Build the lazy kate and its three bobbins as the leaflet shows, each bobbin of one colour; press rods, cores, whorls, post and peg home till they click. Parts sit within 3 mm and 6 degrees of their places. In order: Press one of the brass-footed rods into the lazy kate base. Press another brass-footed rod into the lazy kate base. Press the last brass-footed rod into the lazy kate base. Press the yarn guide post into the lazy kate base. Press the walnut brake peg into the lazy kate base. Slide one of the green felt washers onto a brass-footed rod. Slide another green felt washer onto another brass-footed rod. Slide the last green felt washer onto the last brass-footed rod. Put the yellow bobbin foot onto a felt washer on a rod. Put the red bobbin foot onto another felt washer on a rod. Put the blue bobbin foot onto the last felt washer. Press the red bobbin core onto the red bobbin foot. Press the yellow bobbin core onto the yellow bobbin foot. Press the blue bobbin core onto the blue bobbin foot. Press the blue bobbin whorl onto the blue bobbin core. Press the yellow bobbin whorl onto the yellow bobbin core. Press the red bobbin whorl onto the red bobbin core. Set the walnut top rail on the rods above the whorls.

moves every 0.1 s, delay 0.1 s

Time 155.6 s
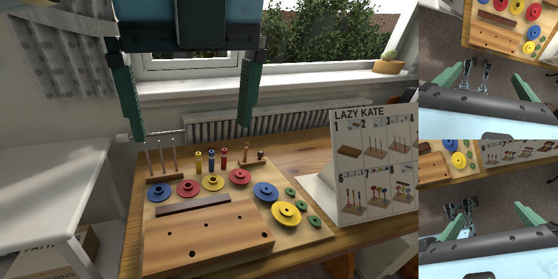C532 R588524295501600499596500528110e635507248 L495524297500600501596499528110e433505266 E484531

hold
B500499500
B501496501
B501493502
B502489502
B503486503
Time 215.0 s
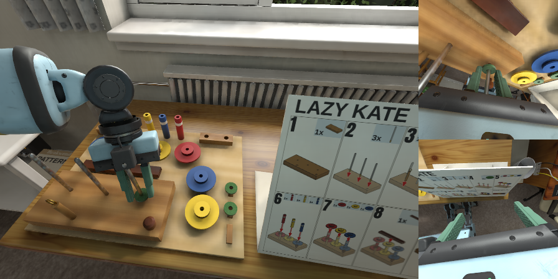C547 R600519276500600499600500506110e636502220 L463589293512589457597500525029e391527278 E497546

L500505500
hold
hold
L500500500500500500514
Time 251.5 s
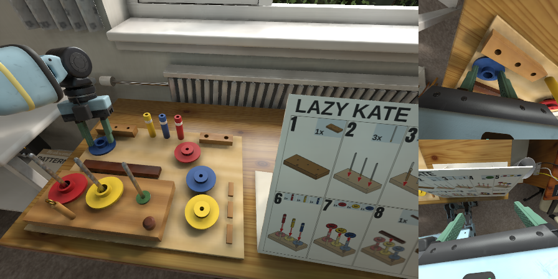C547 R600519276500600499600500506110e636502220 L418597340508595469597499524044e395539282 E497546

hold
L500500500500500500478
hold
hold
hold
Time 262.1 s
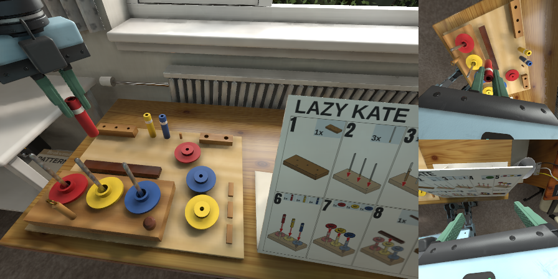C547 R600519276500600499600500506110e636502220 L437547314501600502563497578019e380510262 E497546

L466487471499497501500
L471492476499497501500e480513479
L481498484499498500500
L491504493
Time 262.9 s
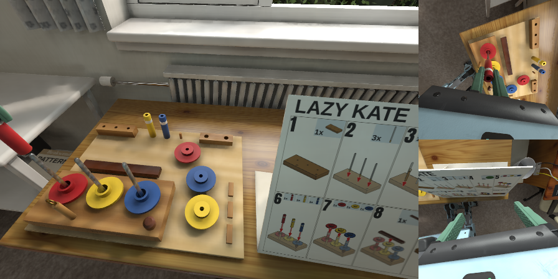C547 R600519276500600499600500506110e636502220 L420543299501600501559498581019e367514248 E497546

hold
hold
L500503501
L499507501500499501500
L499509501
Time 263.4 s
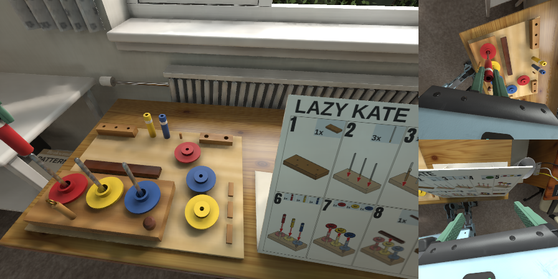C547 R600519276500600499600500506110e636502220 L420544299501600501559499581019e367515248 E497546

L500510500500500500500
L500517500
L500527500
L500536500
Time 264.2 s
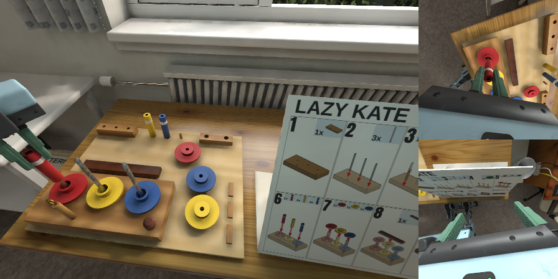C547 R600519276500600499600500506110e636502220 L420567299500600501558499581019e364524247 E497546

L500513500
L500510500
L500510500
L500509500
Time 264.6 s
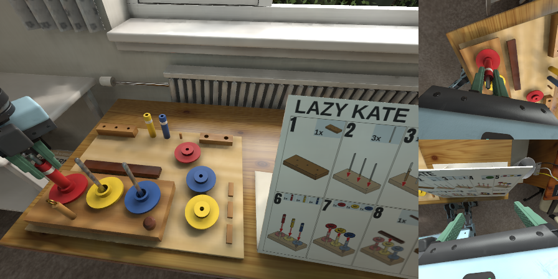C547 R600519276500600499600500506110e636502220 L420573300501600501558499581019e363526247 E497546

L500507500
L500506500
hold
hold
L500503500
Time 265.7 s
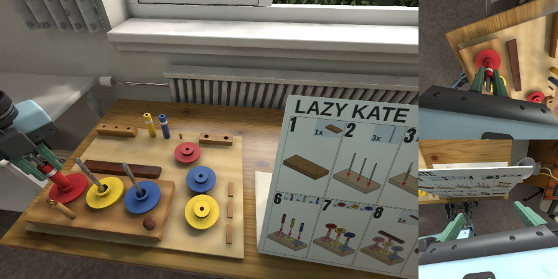C547 R600519276500600499600500506110e636502220 L420574299500600501558499581019e363527247 E497546

hold
hold
L500495500
L500486500
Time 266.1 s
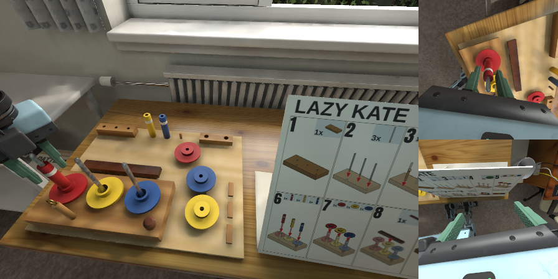C547 R600519276500600499600500506110e636502220 L420574299500600501558499581034e363527247 E497546

L501474502
L503462505e507482505
L507455510e512476510
L511455516
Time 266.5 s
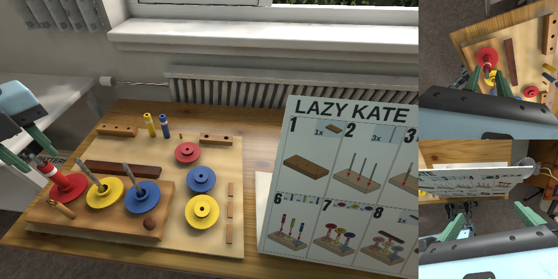C547 R600519276500600499600500506110e636502220 L421563300501600501558499581034e365523248 E497546

L516464525
L522476534
L526491539
L527504541500500500500
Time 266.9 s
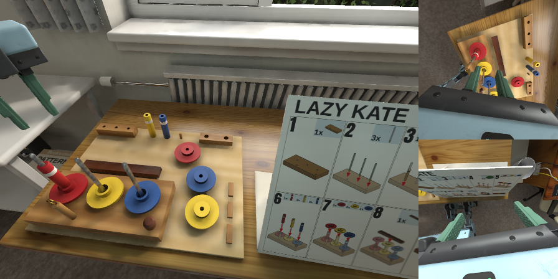C547 R600519276500600499600500506110e636502220 L428547311501600501558499581034e374514258 E497546

L527514541
L526521539e531503527
L524526538e531505525
L523528537
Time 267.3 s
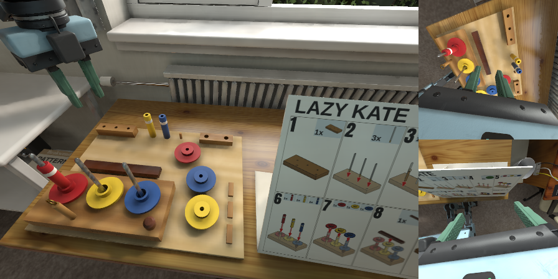C547 R600519276501600499600500506110e636502220 L439552328501600500558499581034e389513272 E497546

L522531535
L521534533
L518534528
L514531522
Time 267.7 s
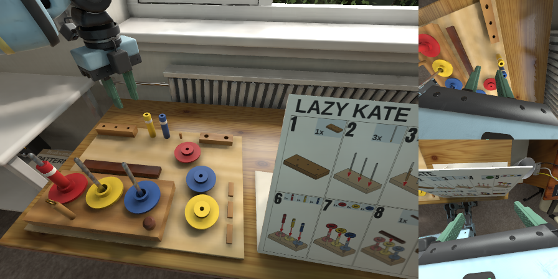C547 R600519276500600499600500506110e636502220 L449564344501600500558499581034e403519283 E497546

L509523514
L504514507
L501506502
hold
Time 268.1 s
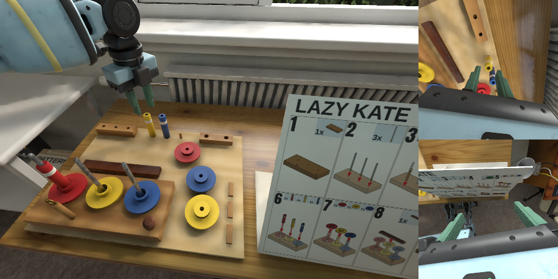C547 R600519276500600499600500506110e636502220 L453574351500600501558499581034e409524287 E497546

hold
L500501501
hold
hold
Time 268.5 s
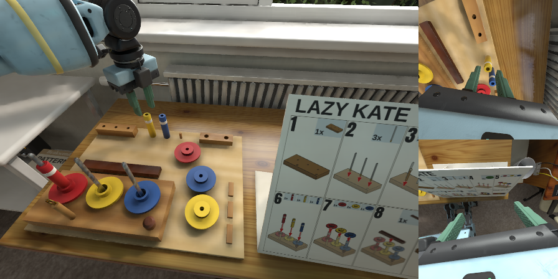C547 R600519276500600499600500506110e636502220 L453575351500600501558499581034e409525287 E497546

hold
L499505499
L499510499e497502499
L500516500e498503499
L501519500
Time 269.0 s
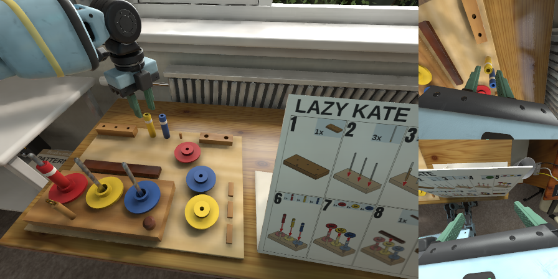C547 R600519276500600499600500506110e636502220 L453577351501600501558499581034e409526287 E497546

L500518500
L500512500500500499500
L500505500500500499500
hold
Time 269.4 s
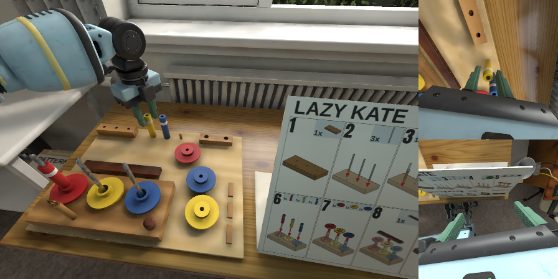C547 R600520276500600499600500506110e636502220 L453585351501600501558498581034e408529287 E497546

hold
L500500500500500500474
hold
hold
hold
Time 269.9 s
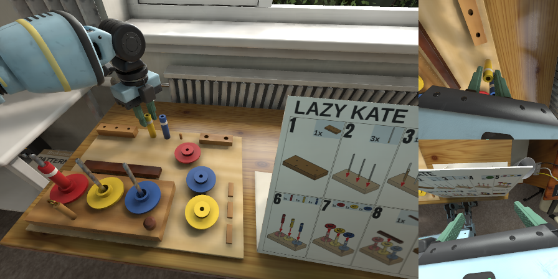C547 R600520276500600499600500506110e636502220 L453585351501600501558498581020e408529287 E497546

L500499500
L500495500
L500490500
L500485500
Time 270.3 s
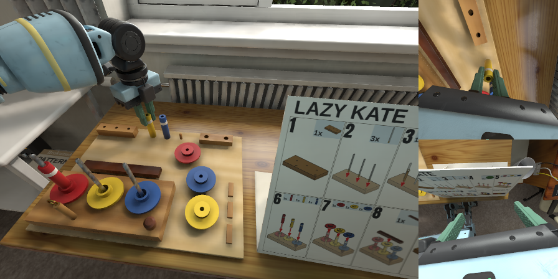C547 R600520276500600499600500506110e636502220 L453584351501600501558498581019e408529287 E497546

L500480498
L498473488
L495467477
L491464467e474478483
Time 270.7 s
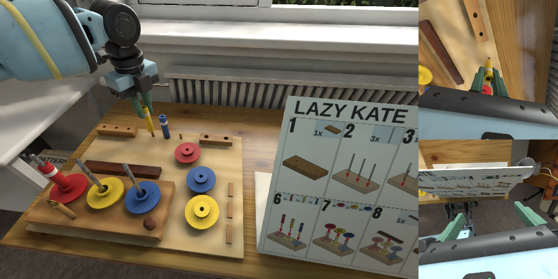C547 R600520276500600499600500506110e636502220 L453576349501600501558498581019e407525286 E497546

L490465460e472478480
L490466457e471482478
L490468456e474483478
L489470455
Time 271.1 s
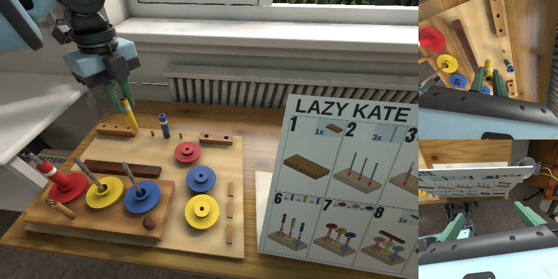C547 R600519276500600499600500506110e636502220 L449560332501600502558498581019e395516277 E497546

L489471454
L489472454
L489474454
L490481457
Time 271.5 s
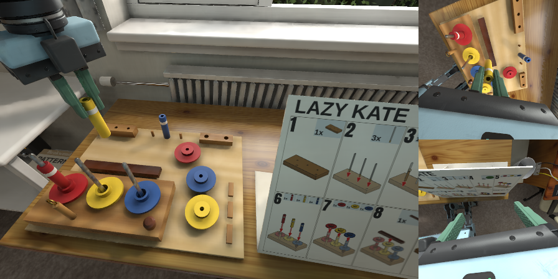C547 R600519276500600499600500506110e636502220 L445547312501600502558498581019e384510267 E497546

L492489464e485494480
L495497479
L498503492
L500504499
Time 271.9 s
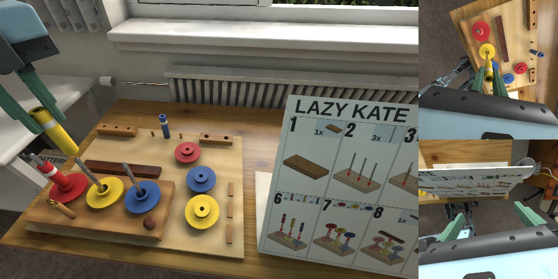C547 R600519276500600499600500506110e636502220 L441542297501600502558498581019e377508258 E497546

hold
hold
hold
hold
L500504500
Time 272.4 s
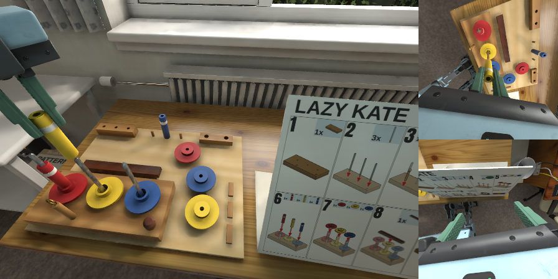C547 R600519276500600499600500506110e636502220 L441543297501600501558499581019e377509258 E497546

L500507500500501500500
L500508500
L500508500
L500511500
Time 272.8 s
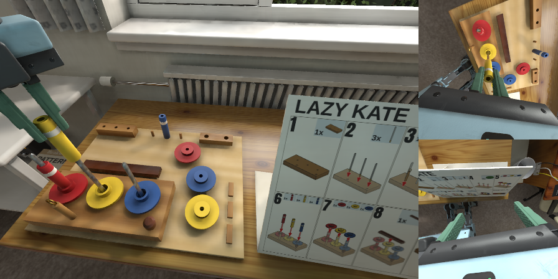C547 R600519276500600499600500506110e636502220 L441545297501600501559499581019e376510258 E497546

L500517500
L500526500
L500534500
L500538500
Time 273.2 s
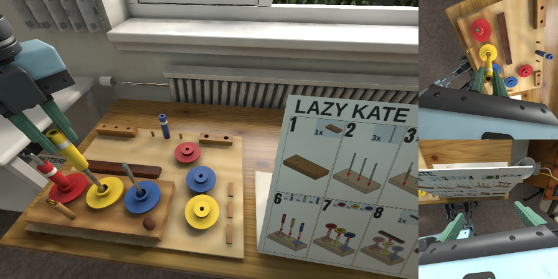C547 R600519276500600499600500506110e636502220 L441553297501600501559499581019e375513259 E497546

L500536500e496513501
L500529500e498509501
L500521500
L500514500
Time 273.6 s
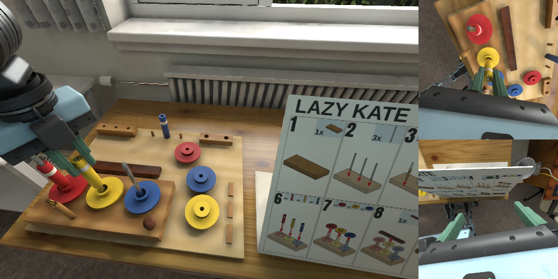C547 R600519276500600499600500506110e636502220 L442568297501600501559499581019e373519260 E497546

L500509500
L500508500
L500508500
L500508500
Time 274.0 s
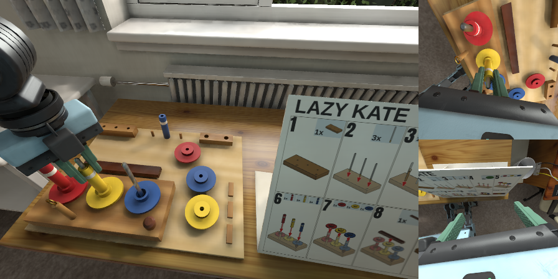C547 R600519276500600499600500506110e636502220 L442573297501600501559499581019e373522260 E497546

L500507500
hold
L500506500500500500500
hold
hold
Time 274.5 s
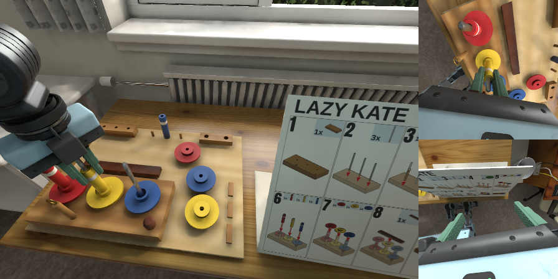C547 R600519276500600499600500506110e636502220 L441574297501600501559498581019e373522260 E497546

L500503500
L500501500
hold
L500500500
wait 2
L500500500500500500515
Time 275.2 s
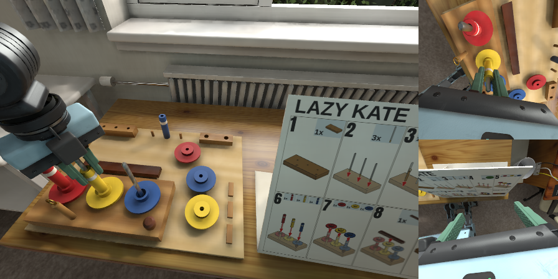C547 R600519276500600499600500506110e636502220 L442574297501600501559498581019e373522260 E497546

hold
hold
hold
L500495500
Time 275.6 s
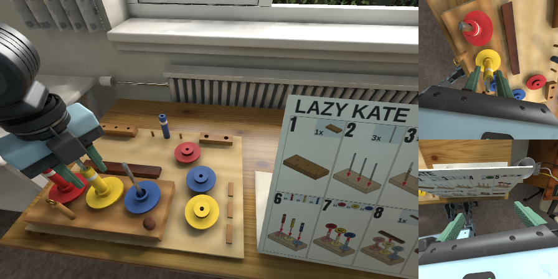C547 R600519276500600499600500506110e636502220 L441574297501600501559498581034e373522260 E497546

L500485500
L501471502
L503457506e508480501
L506452513e515474505
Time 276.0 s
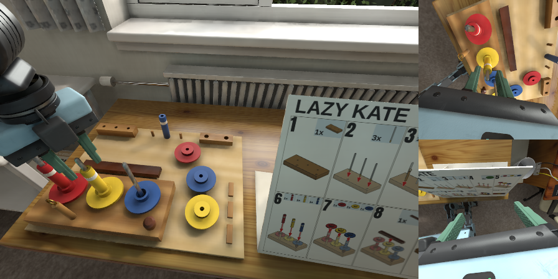C547 R600519276500600499600500506110e636502220 L442565298501600501559498581034e373520260 E497546

L510453522
L515466533
L520483543
L522500548
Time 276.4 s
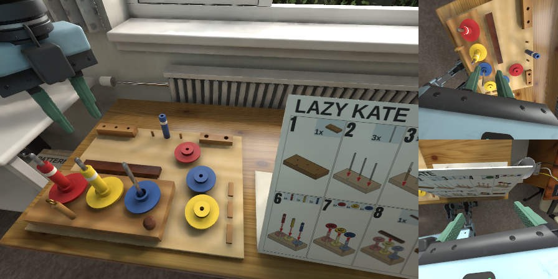C547 R600519276500600499600500506110e636502220 L447547309501600501559498581034e382510265 E497546

L521514548
L520524545e533508525
L519529543e533509523
L519533541
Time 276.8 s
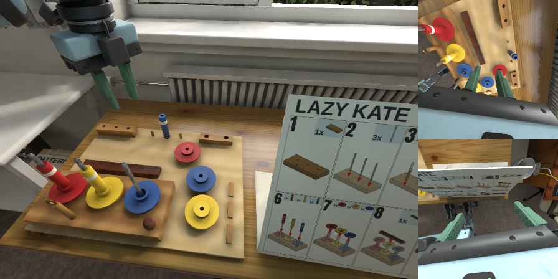C547 R600519276501600499600500506110e636502220 L456553330501600500559499581034e397511277 E497546

L518537539
L515538535
L512535528
L508528519
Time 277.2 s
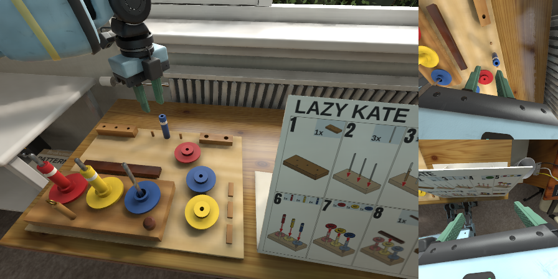C547 R600519276500600499600500506110e636502220 L463568346501600500559499581034e411519286 E497546

L504518509
L501509503
L500503501500500500500
hold
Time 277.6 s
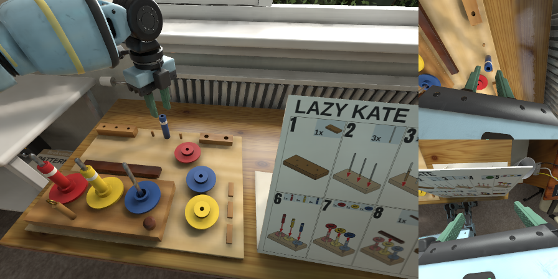C547 R600519276500600499600500506110e636502220 L465575350501600501559498581034e416524289 E497546

L500501500
hold
hold
hold
L500505500
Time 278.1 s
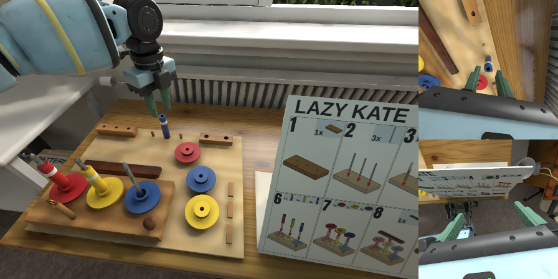C547 R600519276500600499600500506110e636502220 L465575350501600501559499581034e416525289 E497546

L500510500
L499516500
L499519500501500501500e497506500
L500517500e498505500
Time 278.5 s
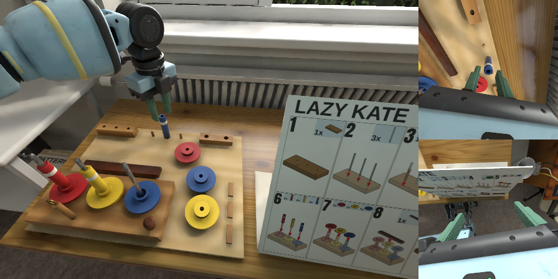C547 R600519276500600499600500506110e636502220 L464579350501600501559499581034e415527289 E497546

L501511500500500500500e501503501
L500506500
hold
hold
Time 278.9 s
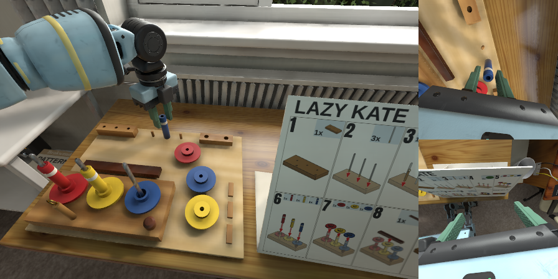C547 R600519276500600499600500506110e636502220 L465585350501600501559499581034e415528289 E497546

hold
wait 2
L500500500500500500474
hold
hold
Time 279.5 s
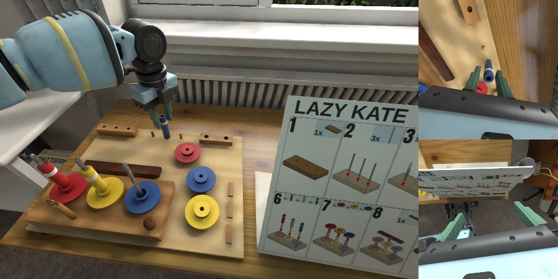C547 R600520276500600499600500506110e636502220 L464585350501600501559499581020e415528289 E497546

hold
L500497500
L500493500
L500487500
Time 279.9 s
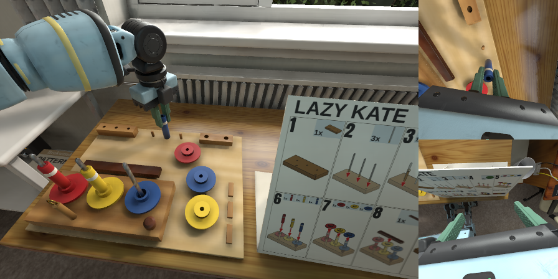C547 R600520276500600499600500506110e636502220 L464585350501600501559499581019e415528289 E497546

L500483500
L500477494
L500470482
L499464470
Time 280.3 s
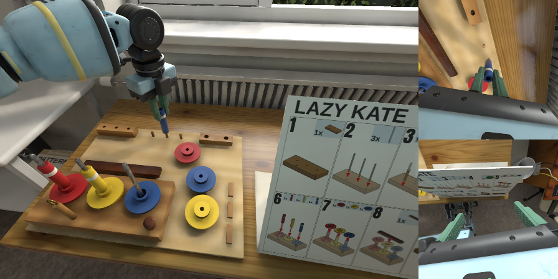C547 R600520276500600499600500506110e636502220 L464577349501600501559499581019e415525289 E497546

L498465462e476477485
L497466458e476476483
L497467455
L498469455
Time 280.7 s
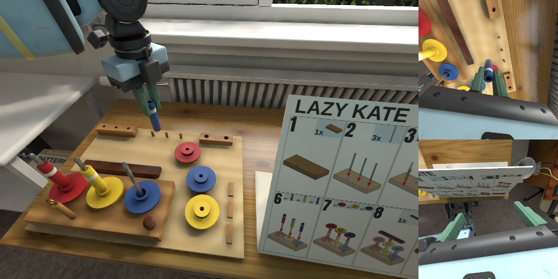C547 R600519276500600499600500506110e636502220 L464562333501600502559498581019e405515282 E497546

L498470454
L498471453
L498473452e484482481
L498477454
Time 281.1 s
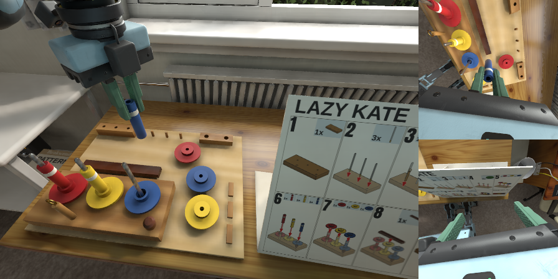C547 R600519276500600499600500506110e636502220 L463549313501600502559498581019e396508275 E497546

L498484458
L499493470
L500501486
L500504496
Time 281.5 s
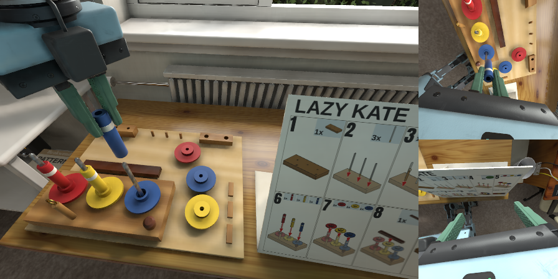C547 R600519276500600499600500506110e636502220 L463542296500600502559498581019e391503269 E497546

L500503500500500500500
hold
hold
hold
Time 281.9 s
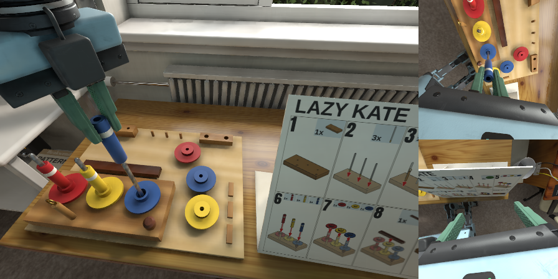C547 R600519276500600499600500506110e636502220 L463543295500600501559499581019e391503269 E497546

hold
L500504500
L501507500499500500500
L500508500
L500508500
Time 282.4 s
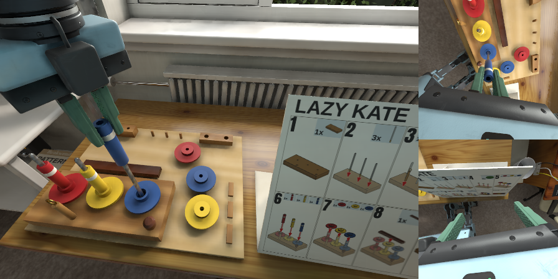C547 R600519276500600499600500506110e636502220 L463545295500600501559499581019e391504269 E497546

L500511500
L500516500
L500525500
L500534500e497512504
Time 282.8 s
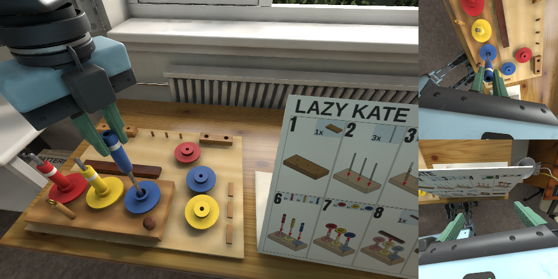C547 R600519276500600499600500506110e636502220 L463551295501600501559499581019e390506270 E497546

L500538500e498512504
L500537500
L500529500
L500521500
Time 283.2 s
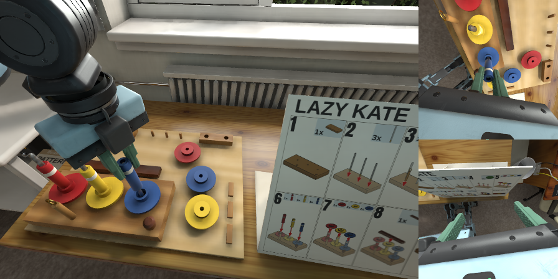C547 R600519276500600499600500506110e636502220 L463567295500600500559500581019e389512272 E497546

L500514500
L500509500
L500508500
L500509499
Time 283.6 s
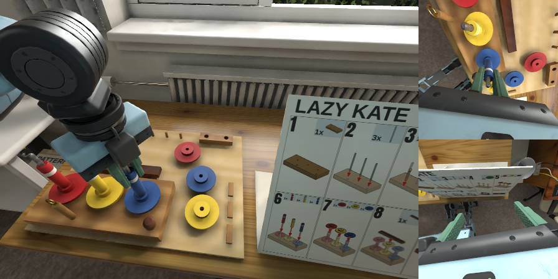C547 R600519276500600499600500506110e636502220 L463572295501600500559499581019e388516273 E497546

L500508500
L500506500
L500506500
hold
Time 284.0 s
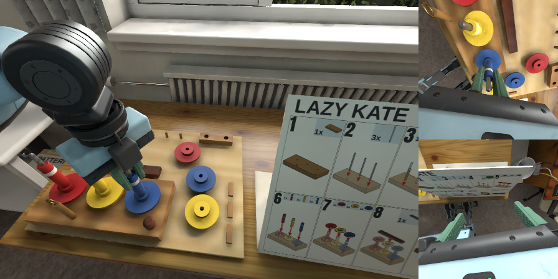C547 R600519276500600499600500506110e636502220 L463574295500600501559499581019e388517274 E497546

hold
L500503500
L500501500
L500500500
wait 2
L500500500500499500529
